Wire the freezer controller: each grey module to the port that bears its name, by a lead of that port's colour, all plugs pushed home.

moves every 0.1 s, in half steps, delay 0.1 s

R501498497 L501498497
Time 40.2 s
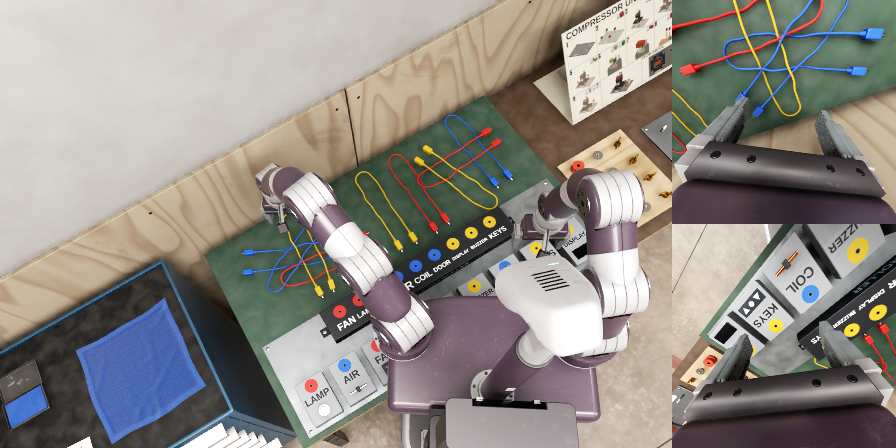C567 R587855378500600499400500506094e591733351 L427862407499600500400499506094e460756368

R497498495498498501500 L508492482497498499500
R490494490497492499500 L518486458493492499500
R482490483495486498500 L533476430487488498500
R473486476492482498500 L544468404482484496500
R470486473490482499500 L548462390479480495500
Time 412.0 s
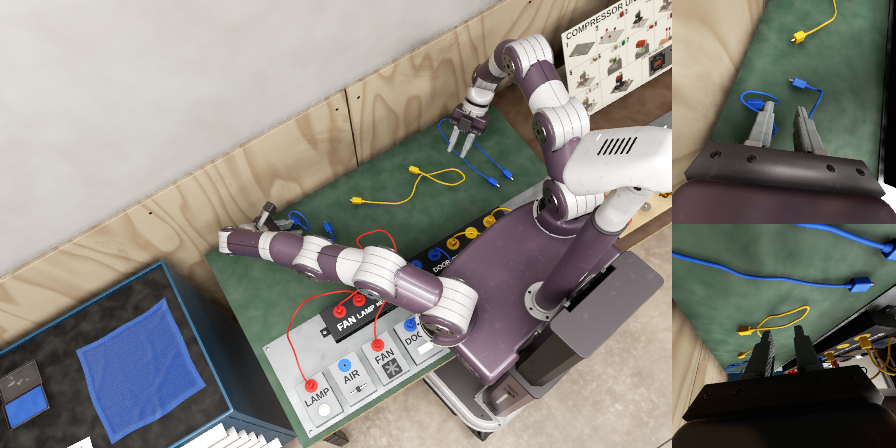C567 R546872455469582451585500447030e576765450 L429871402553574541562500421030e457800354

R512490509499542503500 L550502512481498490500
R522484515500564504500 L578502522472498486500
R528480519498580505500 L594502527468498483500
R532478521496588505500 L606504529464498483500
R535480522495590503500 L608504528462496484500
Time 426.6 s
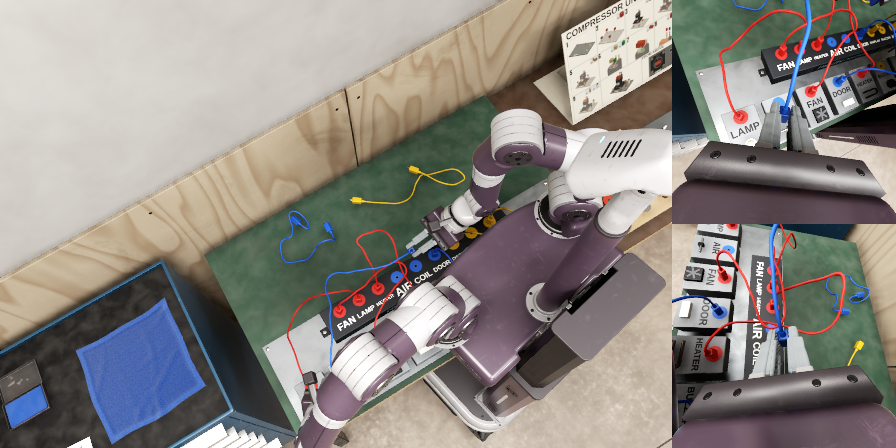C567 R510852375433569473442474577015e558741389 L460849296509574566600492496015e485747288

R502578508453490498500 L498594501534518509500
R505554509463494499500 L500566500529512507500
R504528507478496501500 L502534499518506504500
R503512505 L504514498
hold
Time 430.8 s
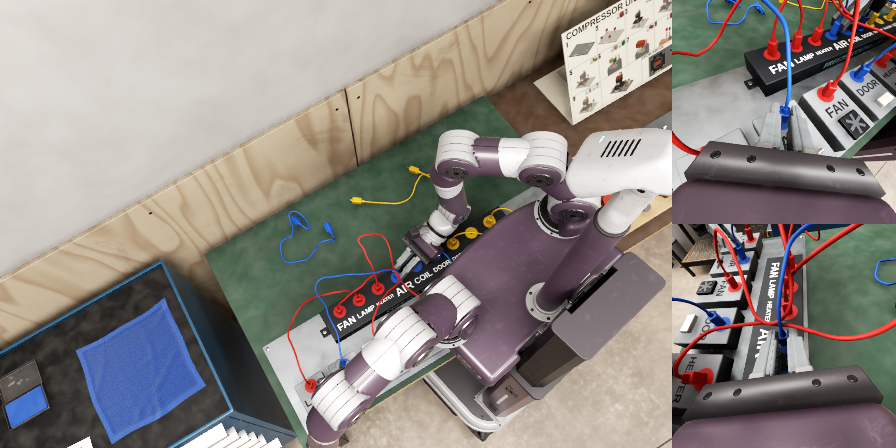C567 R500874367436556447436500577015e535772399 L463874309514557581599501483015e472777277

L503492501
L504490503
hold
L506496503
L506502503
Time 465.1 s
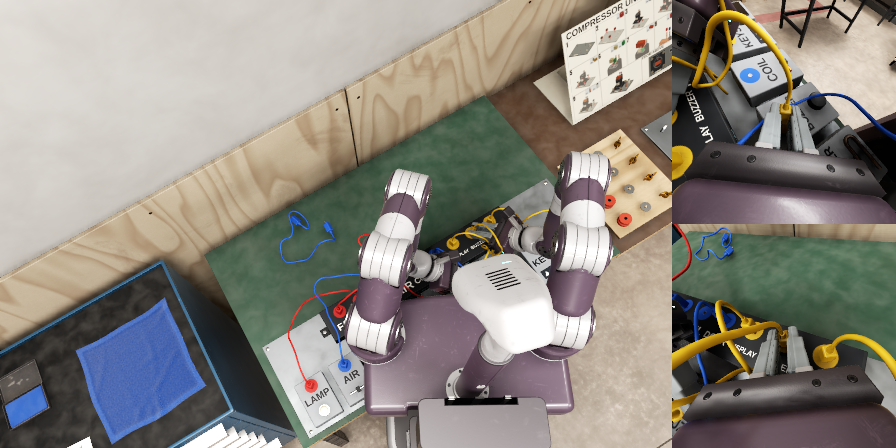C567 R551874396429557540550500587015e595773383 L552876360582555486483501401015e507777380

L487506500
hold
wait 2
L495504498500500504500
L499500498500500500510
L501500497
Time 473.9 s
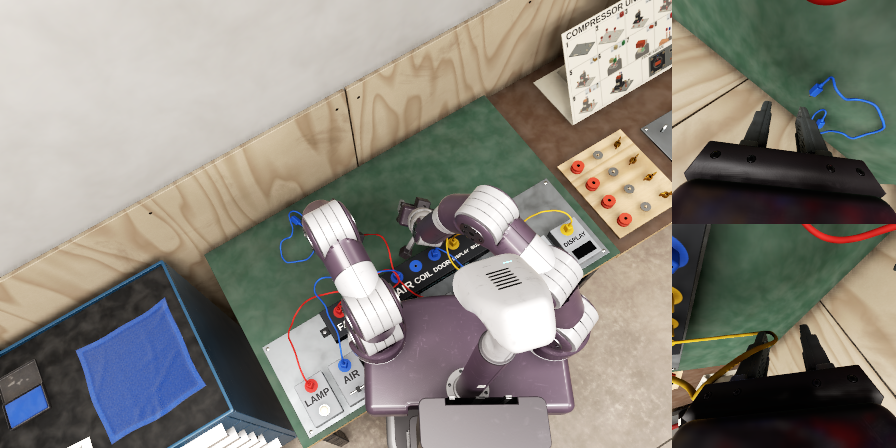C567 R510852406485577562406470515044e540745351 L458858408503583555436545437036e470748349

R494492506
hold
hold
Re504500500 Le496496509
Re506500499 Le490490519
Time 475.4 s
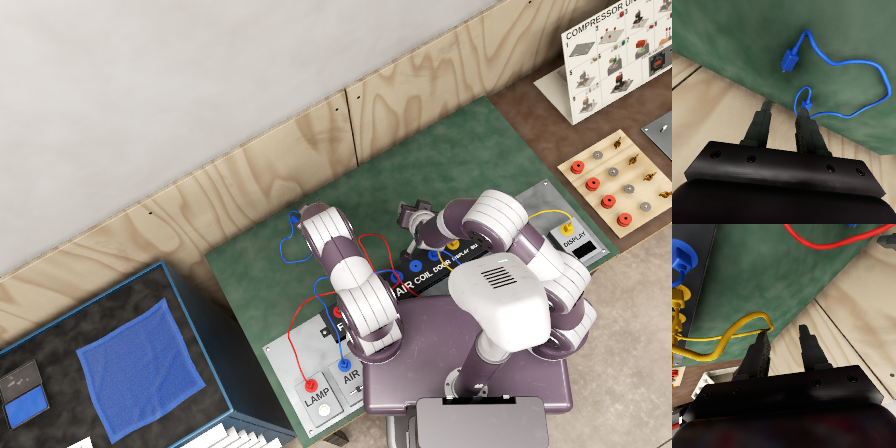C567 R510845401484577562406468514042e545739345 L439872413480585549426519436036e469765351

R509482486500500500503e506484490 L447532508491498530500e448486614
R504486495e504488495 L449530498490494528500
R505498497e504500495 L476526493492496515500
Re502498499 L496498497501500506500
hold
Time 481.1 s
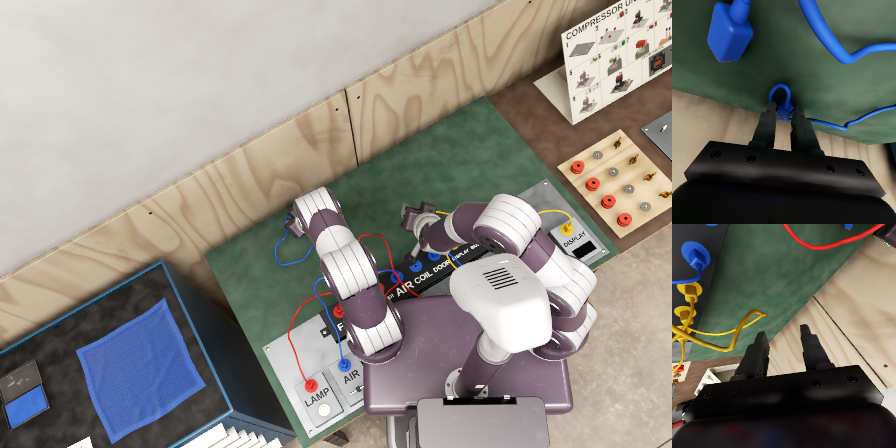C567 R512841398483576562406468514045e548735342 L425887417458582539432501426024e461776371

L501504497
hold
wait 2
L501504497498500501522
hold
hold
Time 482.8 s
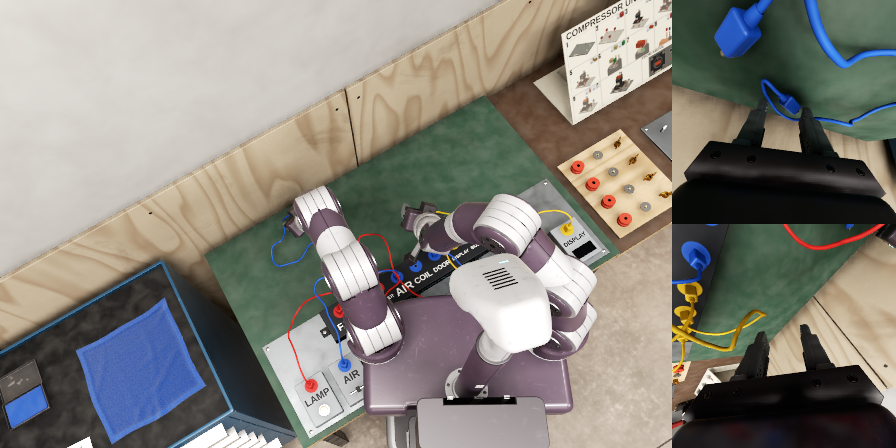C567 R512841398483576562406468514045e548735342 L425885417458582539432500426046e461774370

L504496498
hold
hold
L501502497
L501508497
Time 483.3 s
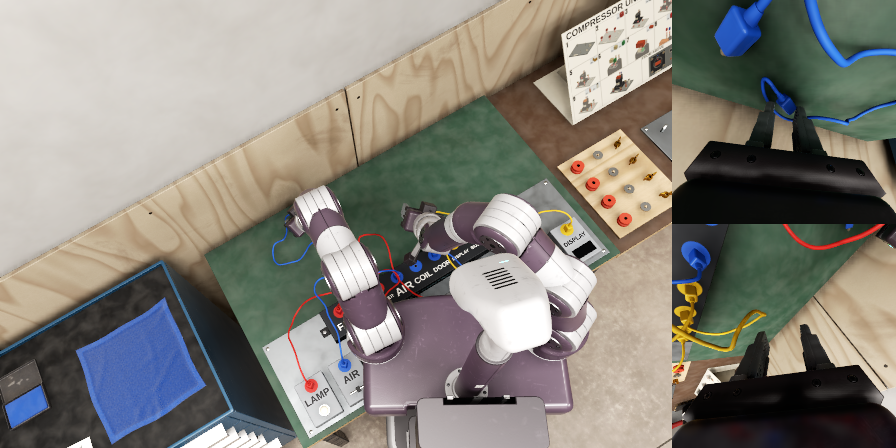C567 R512841398483576562406468514045e548735342 L425885417458582539432500426028e461774370

L502512499
L502514499
L502510499
hold
hold
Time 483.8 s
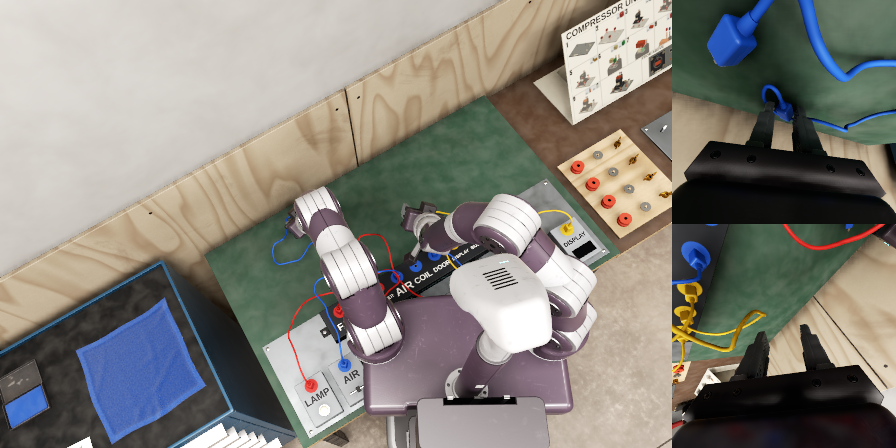C567 R512841398483576562406468514045e548735342 L425888417458582539432500426028e461776371

hold
hold
hold
L503496496
L503492494
L507492492
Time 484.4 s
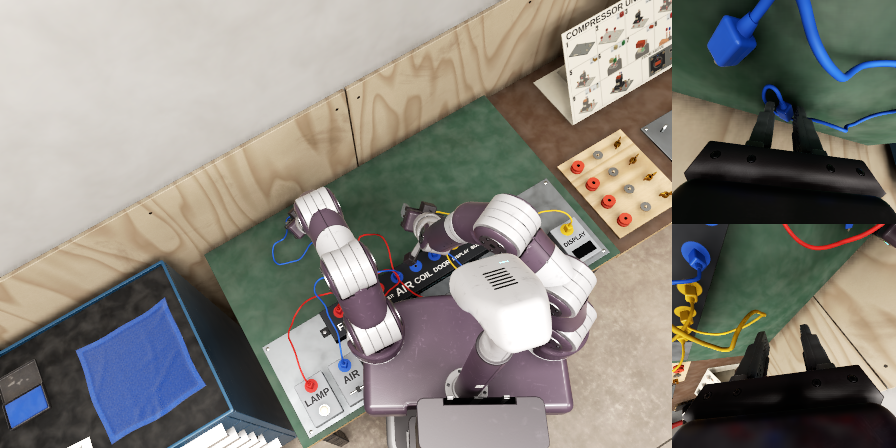C567 R512841398483576562406468514045e548735342 L425888417458582539432500426028e461776371

L509496491
L508502493
L504504495
hold
L502502499
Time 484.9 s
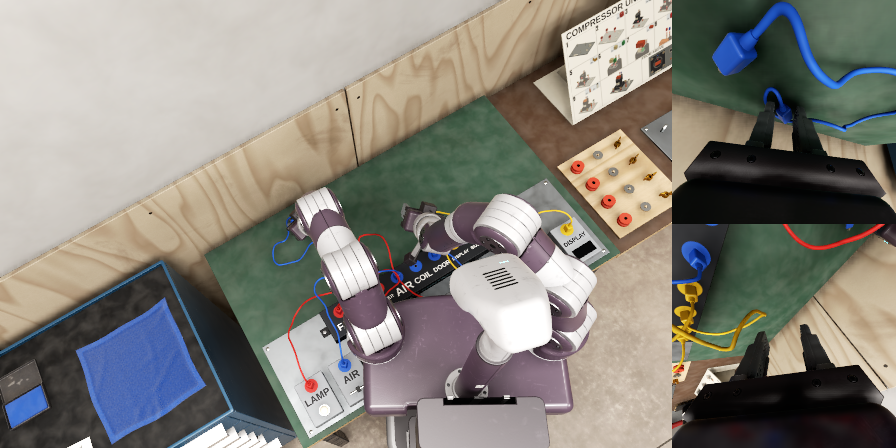C567 R512841398483576562406468514045e548735342 L426888415458582539432500426028e462776370

hold
L502498499501500502490
L502498499500500500490
L502498499500500500480
hold
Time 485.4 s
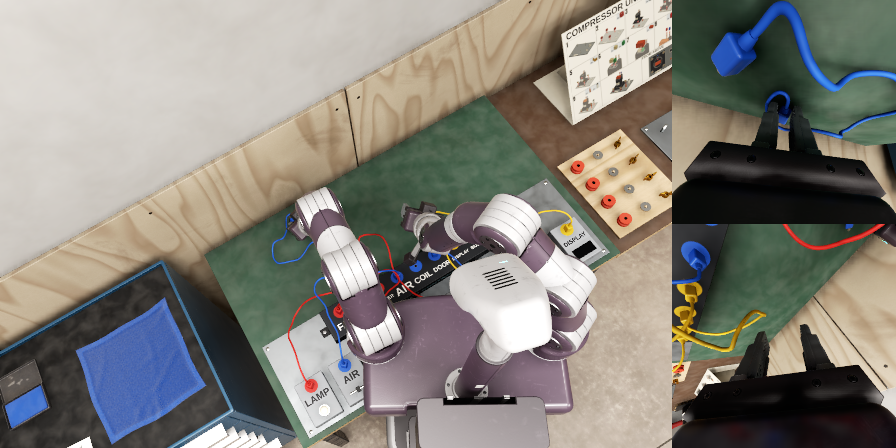C567 R512841398483576562406468514045e548735342 L426888416458582539432500426015e462776371

hold
hold
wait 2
R501498497 L501482497
R496500500 L496464497503500501500
R472502506502496495500 L487442493506500506500
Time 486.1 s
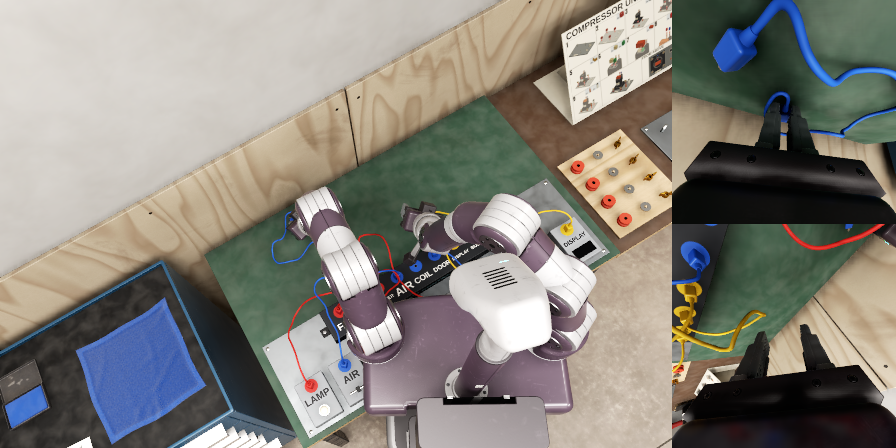C567 R512841398483576562406468514045e548735342 L426886416458582539432500426015e462775370

R443506512502492492491 L477434487506502511500
R410514519503488489500 L464450481505504509500
R392524524502486487500 L458478473504504507500
R384532524501484486500 L456496469503506505500
R383538522499482485500 L456500469500506504500
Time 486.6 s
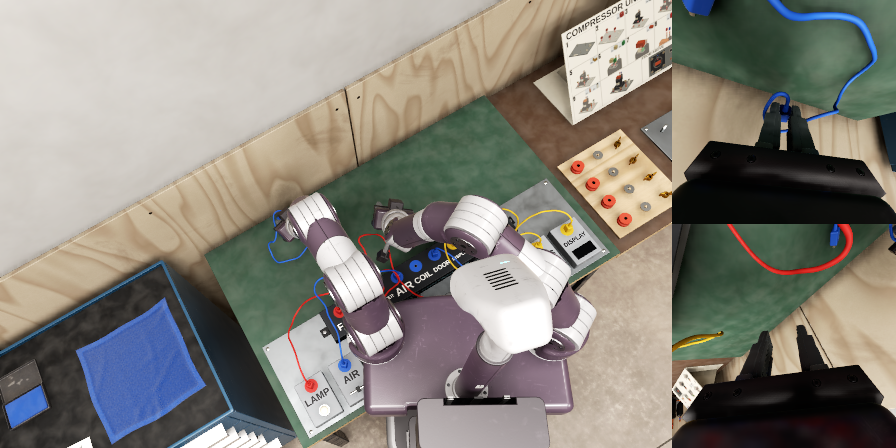C567 R492845403486577562403477506036e536742345 L418875411454577544430499429015e460767363

R387546518497480486500 L460500467499506503500
R388552515498476488500 L464498463500506500500
R393562512500470487500 L467496461500506500500
R399572507500464487500 L471496459499506498500
R412586502502458487500 L477498458
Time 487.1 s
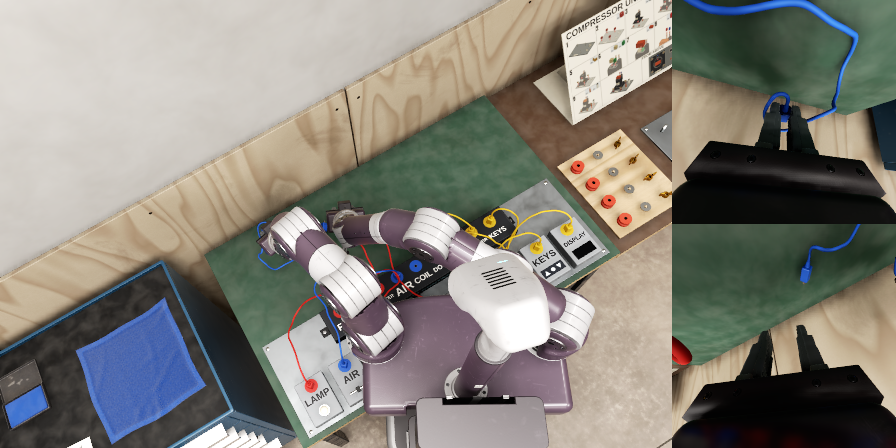C567 R463860408485581557401492485036e518763350 L407875402456577546426498433015e452767356

R427590499504456491500 L484498458498502496500
R450574495504466495500 L495496469
R468548495504478498500 L498496480499500498500
R486522496503488501500 L501498488
R496506497
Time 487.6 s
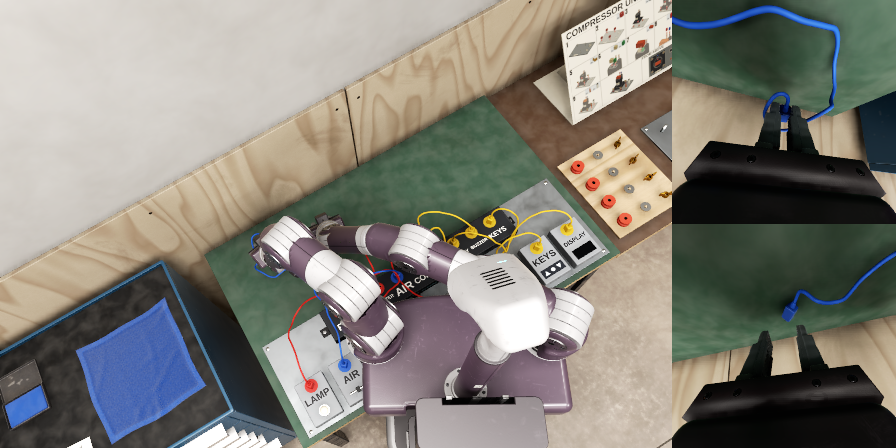C567 R448879408476581553409500459036e510787352 L404875394459578546425499434015e448766350

hold
R502498499
hold
hold
hold
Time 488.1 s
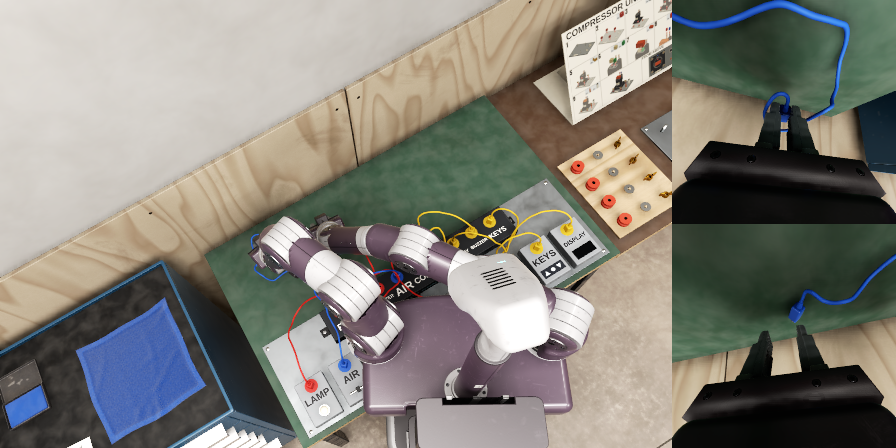C567 R447879408474581553409499458036e510788352 L404876394459579546425499434015e448766350

hold
hold
hold
hold
hold
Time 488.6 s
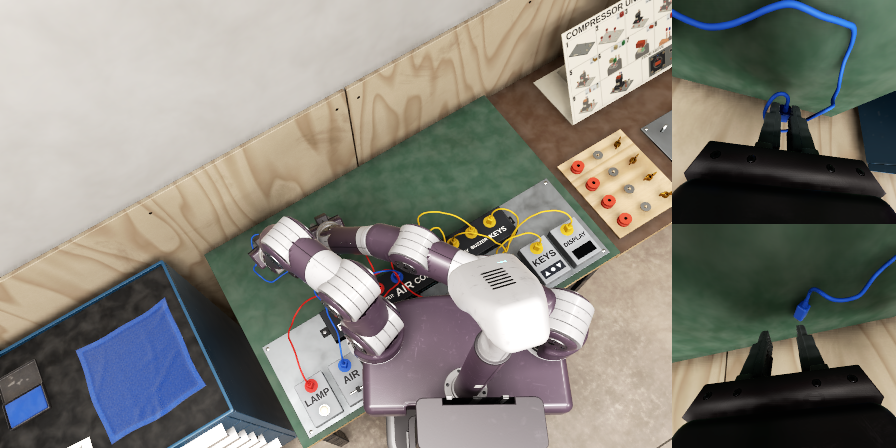C567 R447879408474581553409499458036e510788352 L404876394459578546425499434015e448766350

hold
hold
hold
hold
hold
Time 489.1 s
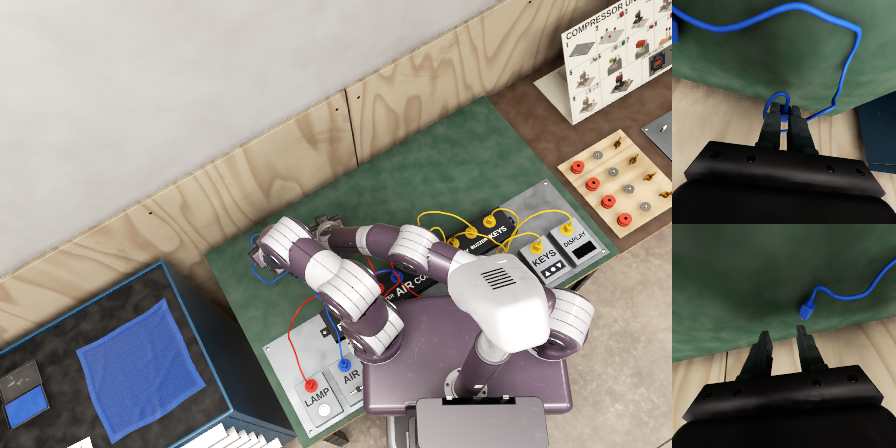C567 R447879408474581553409499458036e510788352 L404876394459578546425499434015e448766350

hold
hold
hold
hold
hold
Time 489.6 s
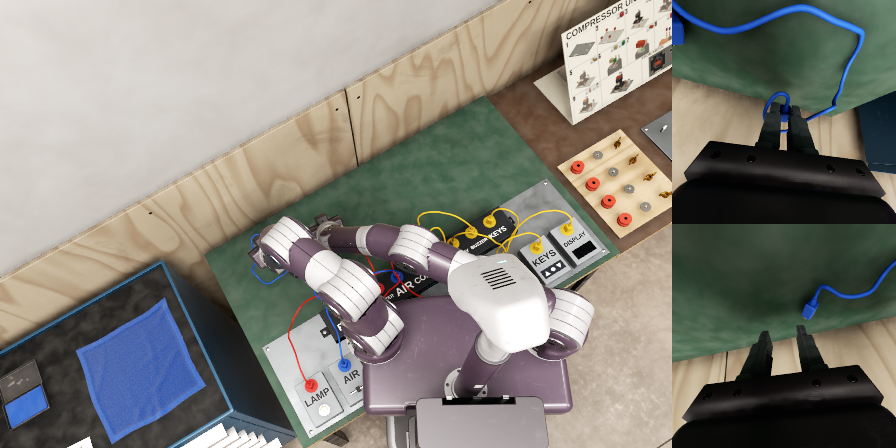C567 R447879408474581553409499458036e510788352 L404876394459578546425499434015e448766350

R492476493502500499500 L493496499504502500500
R477460487 L483496502509502500500
R461476478501498497500 L479496500509504495500
R457510475498496496500 L481496494505506493500
R468534479496496497500 L489494492501504493500
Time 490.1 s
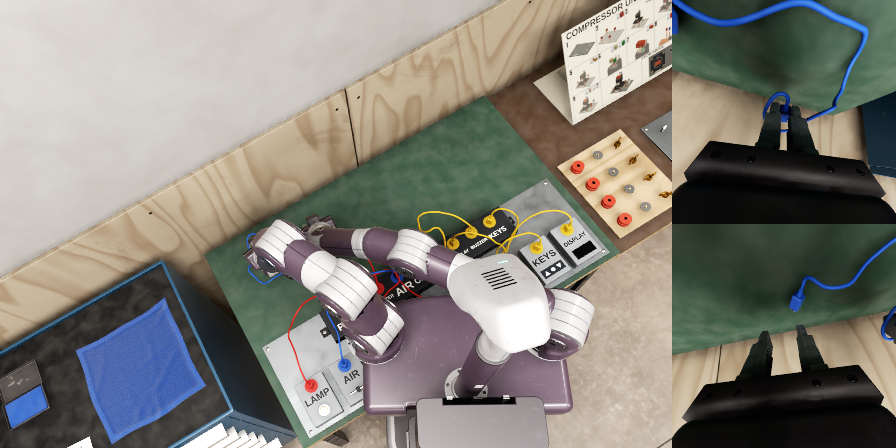C567 R441875405475581553410501457036e509788350 L400875394462577551423504436015e445767349

R486538487496498500500
R499526494 L505494497
hold
L504496498500500500500
hold
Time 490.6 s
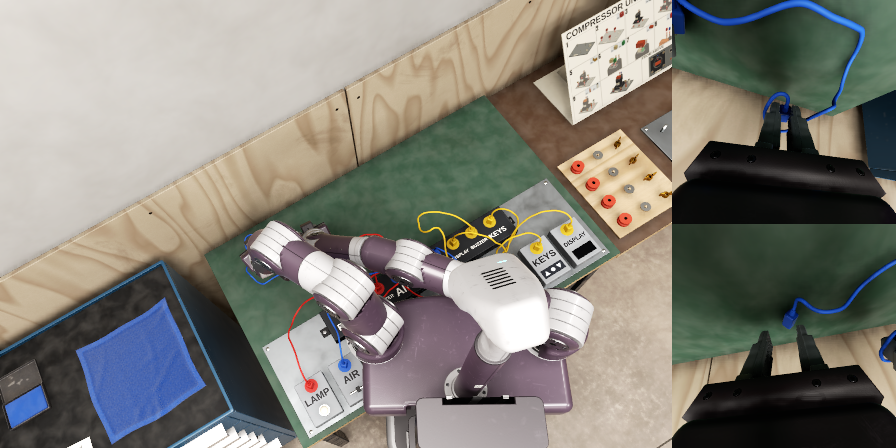C567 R438882403475582551410500456036e508799349 L400875393464578551423506437015e443766348

hold
hold
R504498498 L502498499
hold
hold
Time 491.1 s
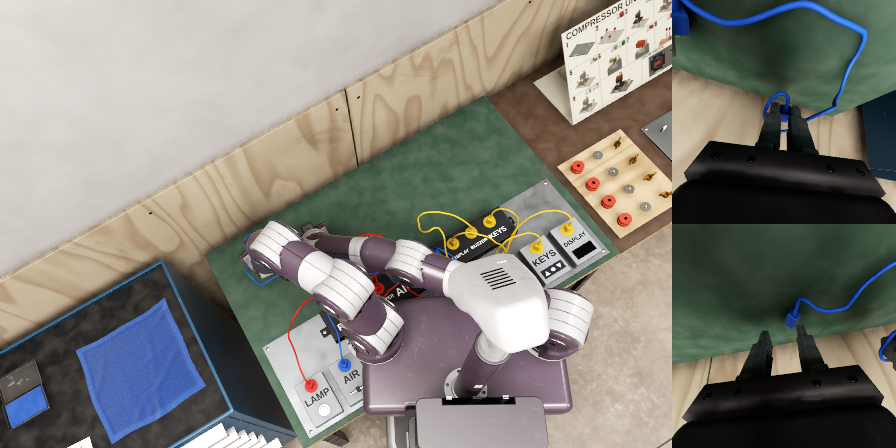C567 R438882403475582551410500456036e508799349 L399875393464578551423506437015e443766348

R494502497498498505495
R486506496498494508500
R484508495496492509500
R484508495496494509500
R492510498
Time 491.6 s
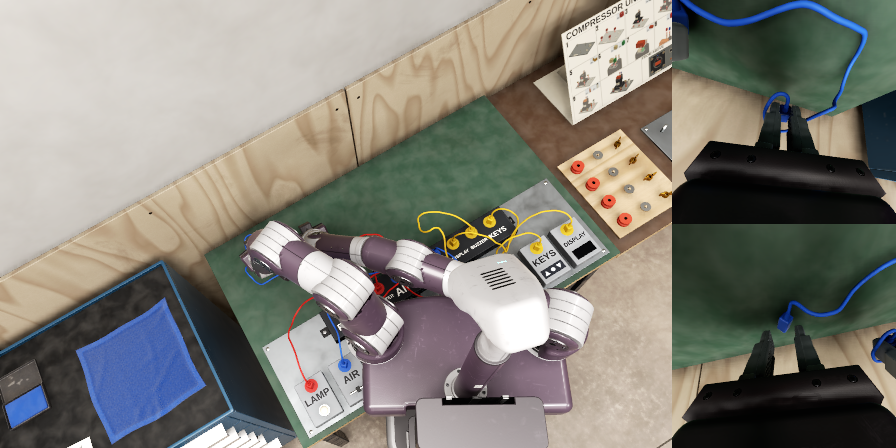C567 R434884402468582548413494452031e508802350 L399875393464578551423506437015e443766348

R499514498
R504516498
R504518498
R504516498
R503514496
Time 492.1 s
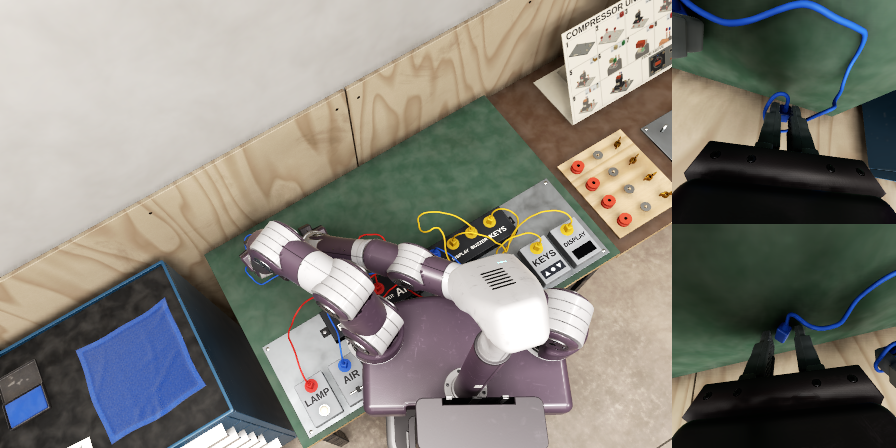C567 R434889403467582547413493452031e509808350 L399875393464578551423506437015e443766348

R503506496500498500500
hold
hold
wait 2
R504504498498500501469
R504502498
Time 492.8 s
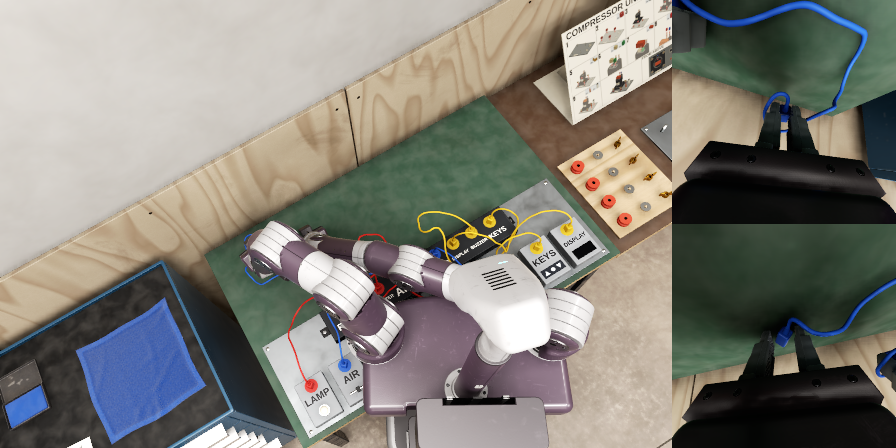C567 R434889403467582547413493451031e509809350 L399875393464578551423506437015e443766348

hold
hold
hold
hold
R503500496500500500510
R503498496501500502509
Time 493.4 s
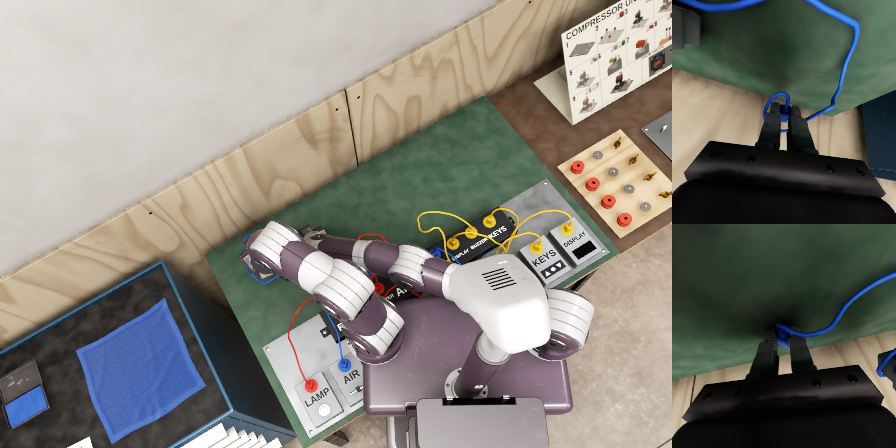C567 R434889403467582547413493451020e509809350 L399875393464578551423506437015e443766348

R502496499498500505500
R503494501494500510500
R503494505491500516500
R503494505490500519500
R504496503493500513500
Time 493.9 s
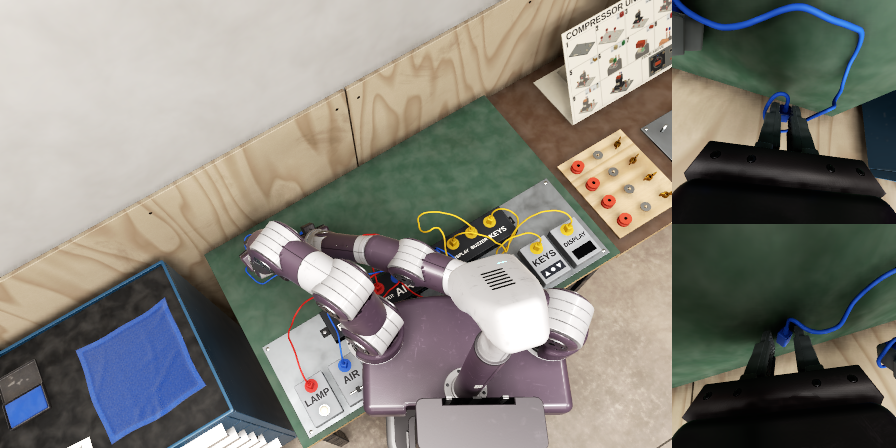C567 R434888403460581543414483452029e509805352 L399875393464578551423506437015e443766348

R503500501
hold
hold
hold
R503502496500500500471
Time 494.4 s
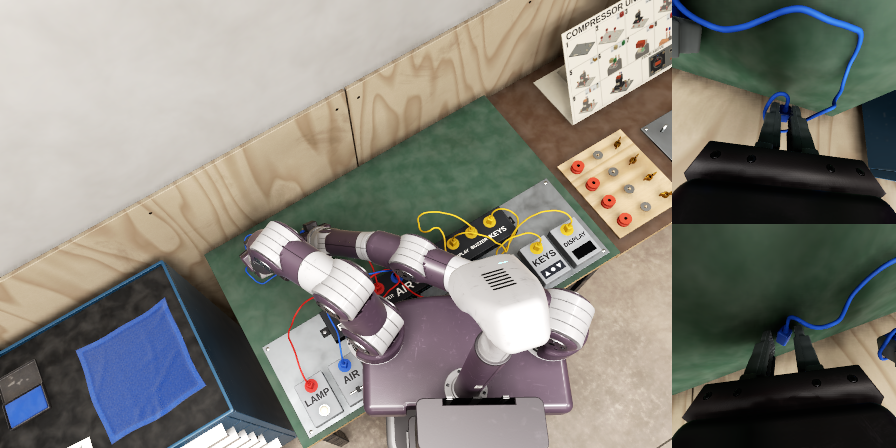C567 R434888404457580542415479452030e510803353 L399875393464578551423506437015e443766348

hold
hold
hold
hold
hold
R504486500
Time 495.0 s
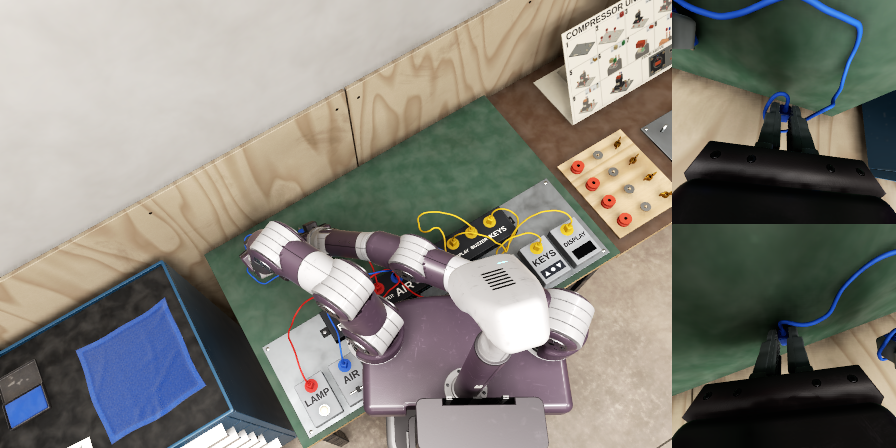C567 R433888404457580542415479452015e510803353 L399875393464578551423506437015e443766348

R509470500497504499500 L504494500502498499500
R525446500494516497500 L508480502506490494500
R547432502488528495500 L514464506513480491500
R572422507486540496500 L522450506520470487500
R591420512486548496500 L529438507524462485500e543462488
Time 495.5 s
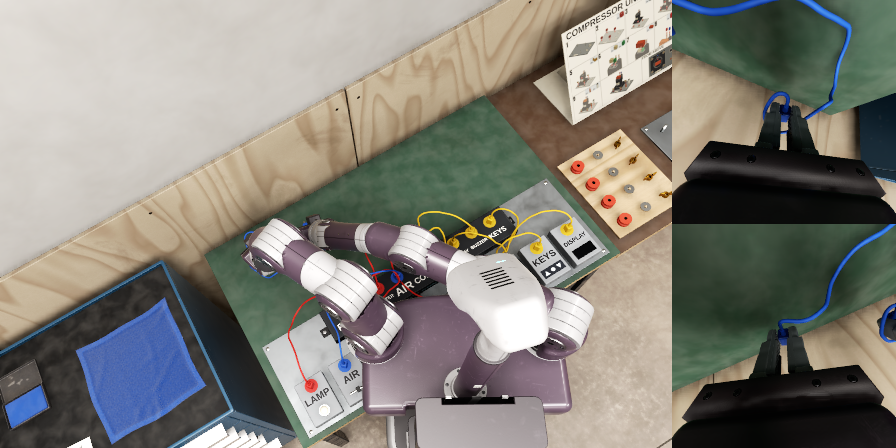C567 R440877405464583542409478466015e510791353 L401870395463577552430514430015e445763348

R602420516491550496500 L535434506525460484500
R603422515495546498500 L540434506524460485500
R605424514498542501500 L543436504524462485500
R606428511500538504500 L548440504524462485500
R608432510501536506500 L554440503525462484500e552458490
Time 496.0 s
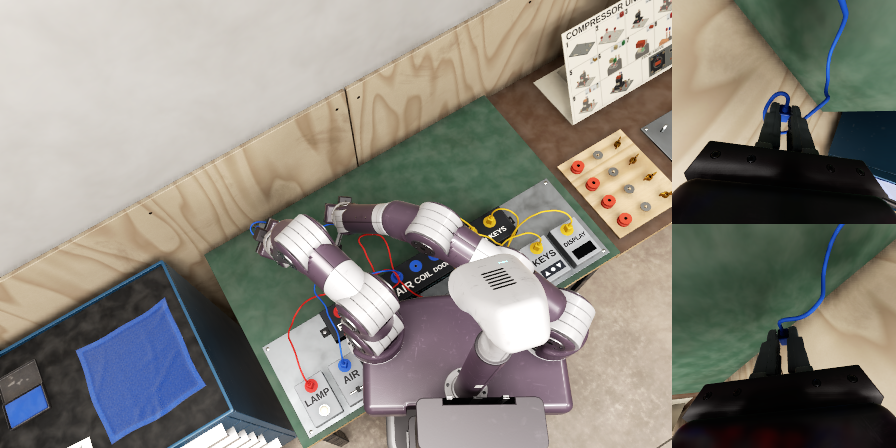C567 R465857409482586548403476506015e519764353 L411853396454571554462539416015e458751344

R610434511502534508500e531452499 L562442501525462484500e547450495
R609440509505532509500e561430490 L568444500527462483500e543450500
R614442509506532511500 L572448500528462480500
R616444508507532512500 L577446499530464479500
R619454506507534512500 L582452497532466478500
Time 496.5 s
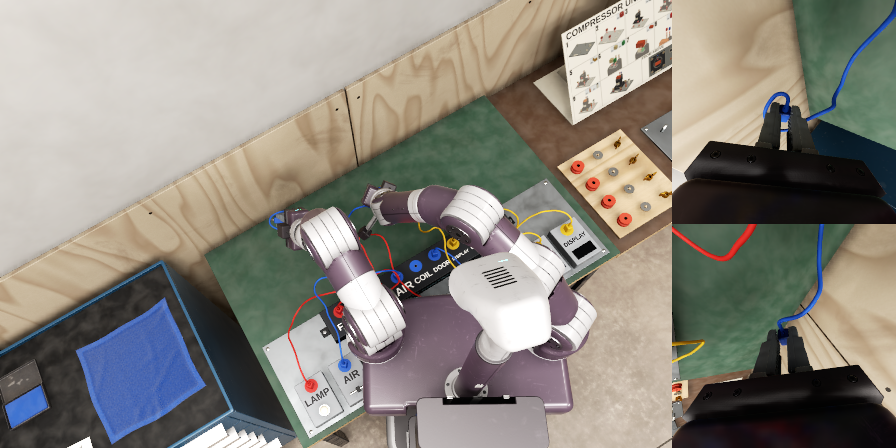C567 R493841411489583555411467532015e535744351 L428839397446566553500563422015e472739341

R621458505508534511500 L586456495533466477500
R623464504510534510500 L587460496532468476500
R624470503511534512500 L589464497532470476500
R625474501515534515500 L595466499533470473500
R620478495516532517500 L598472500532474471500
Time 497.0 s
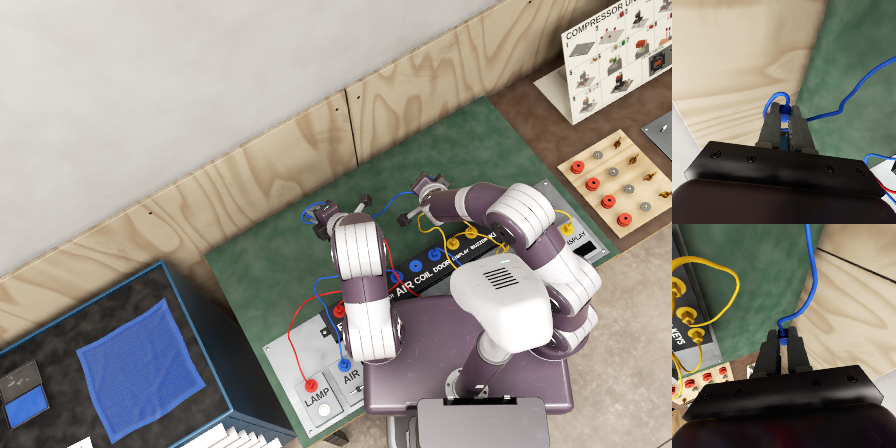C567 R524832413496577564429453552015e553733345 L451828396444562555536578449015e485732332

R613482491515530519500 L598478500530476472500
R587488492510522515500 L577484499524482478500
R556494495507514510500 L552490499515490485500
R526498497505508504500 L526496502507496492500
R506498499
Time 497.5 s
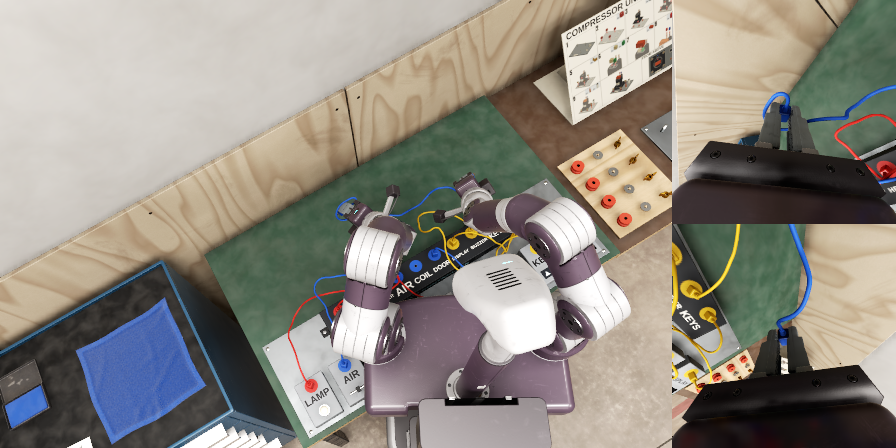C567 R546829411500570571447440559015e567731337 L470824395446560559558577474015e491729329

R500498500
hold
hold
hold
hold
L500500500
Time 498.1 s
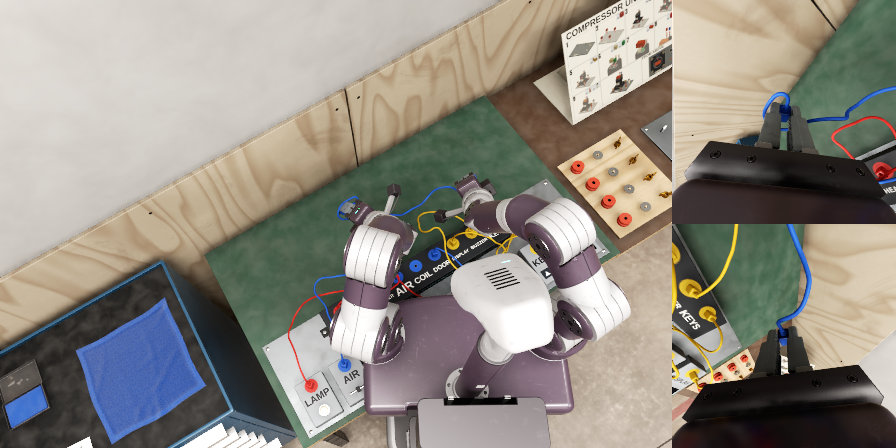C567 R546829411500570572447439559015e567731337 L470824395447561559558577474015e491729329

hold
hold
hold
B496502500
B486507500
B472514500
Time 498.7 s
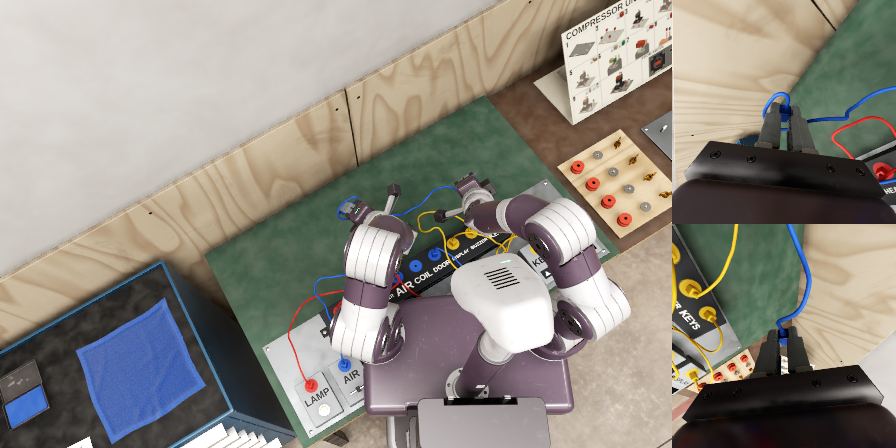C567 R546829411500570572447439559015e567731336 L470824395447561559558577474015e491729328

B459521501
B452524501
B452524501
B459521500
B470516500
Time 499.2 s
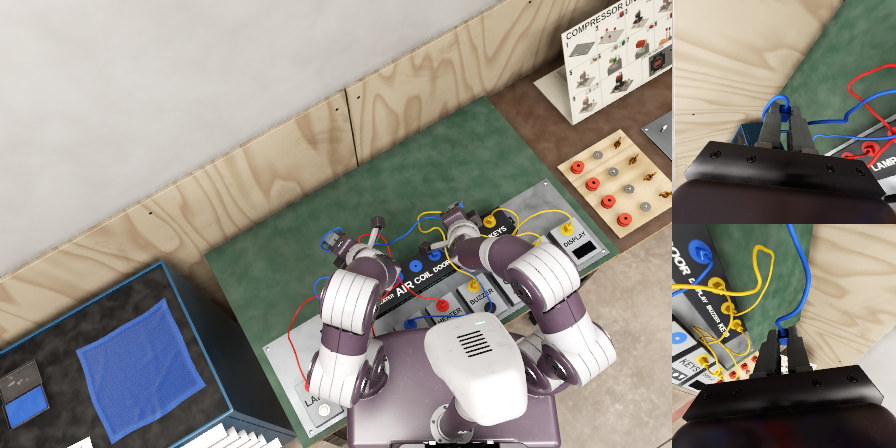C567 R535828389500569572447439559015e557731316 L459824373447560560559577474015e480729308

B486507500
hold
hold
hold
hold
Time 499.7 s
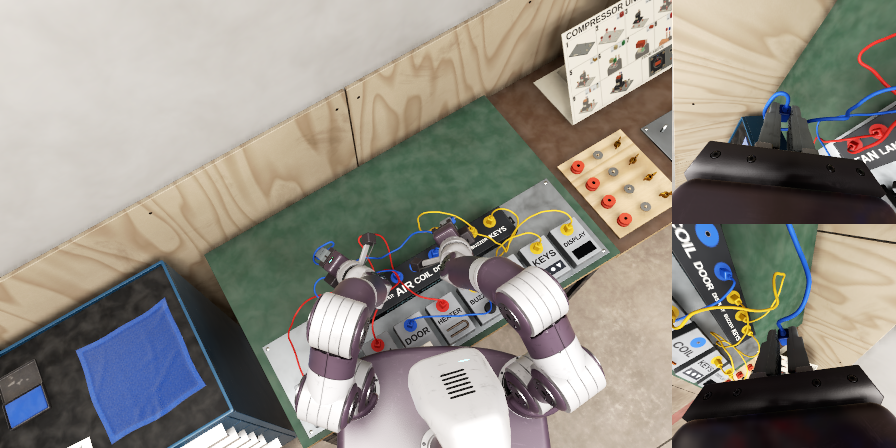C567 R532829383500570571447439559015e553731309 L456824367447561559558577474015e477729301

hold
hold
hold
hold
hold
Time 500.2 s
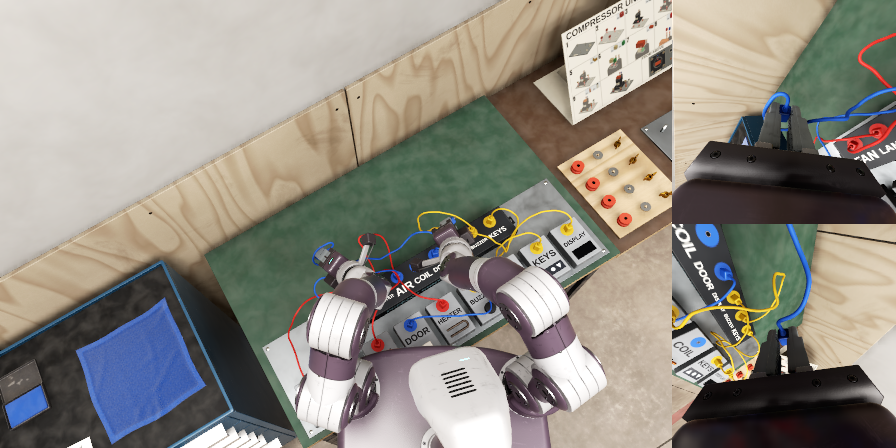C567 R532829382500570572447439559015e553731308 L456824367447561559558577474015e476729300

hold
R524498494504504507500 L525496496508496493500e510494506
R549496490508510514500e531502481 L556496495515490485500e523492513
R573498483508516523500e536496478 L588494494519486476500e536488519
R586502479508518532500 L608496494522484470500e543492516
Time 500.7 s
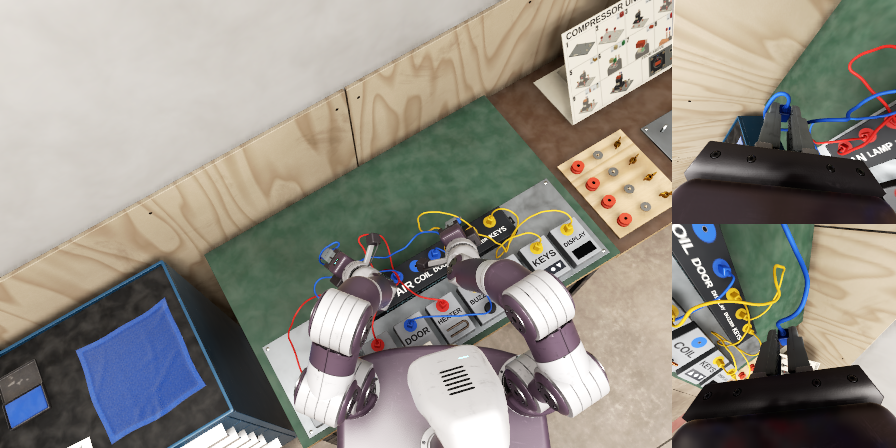C567 R536829382499568574452435559015e556732306 L461824366448560560563575480015e479729302

R591506476507520537500 L617502494522482465500e546502509
R588510473503520539500e533492503 L618510495521482464500e544514501
R581512470499520541500e532490526 L615514499519484464500
R579518464495520546500e543494538 L616522501519484463500
R575526457492522552500e559504541 L615532502517482464500e560534511
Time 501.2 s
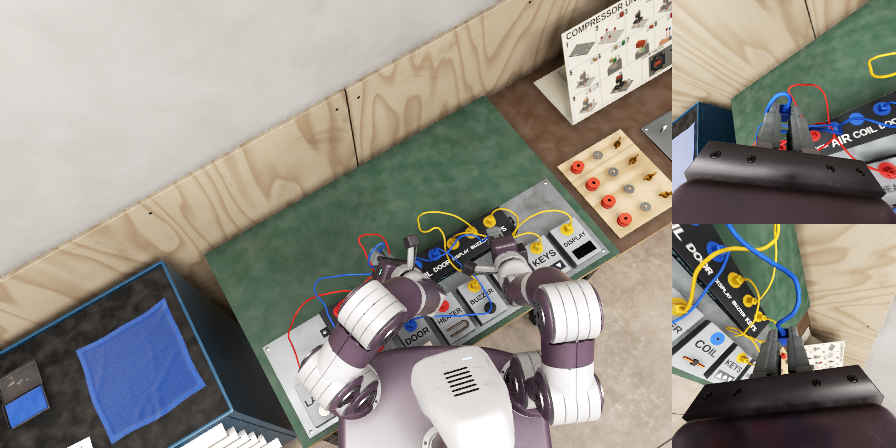C567 R559831375490563577487423562015e566730304 L491825365456562565584555505015e491730304

R571534450488526559500 L613544503516480462500e564546513
R559548450483528566500 L597560502515474465500e570552521
R546558455480530572500e624552558 L578572501512468468500e576560527
R530578468475534575500e634580564 L552590499513464473500e575576530
R518592479474536573500 L529600498513460477500e573582534
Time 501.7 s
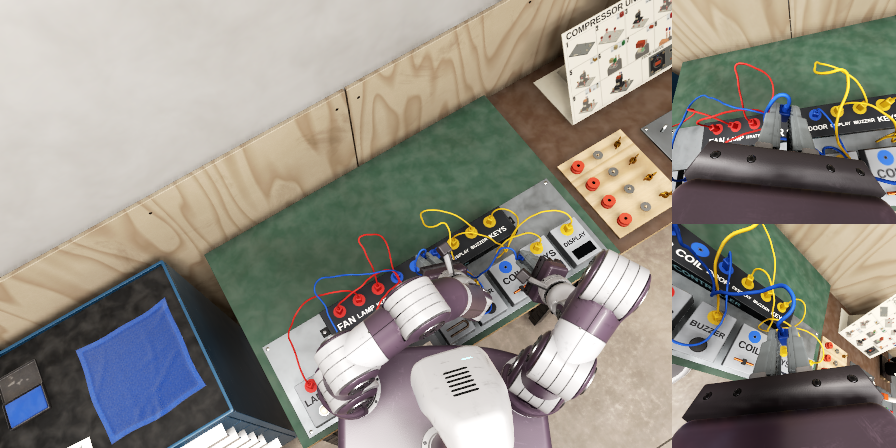C567 R576843362470561573550445567015e597741320 L519841366460566564591522534015e514746311

R509602488473538569500 L512604496520460482500
R502602492473536560500 L502598495526462488500
R499582494479528545500 L496574493526472493500
R499554494486520528500 L496548493520484494500
R499526494493512513500 L497522495512494496500
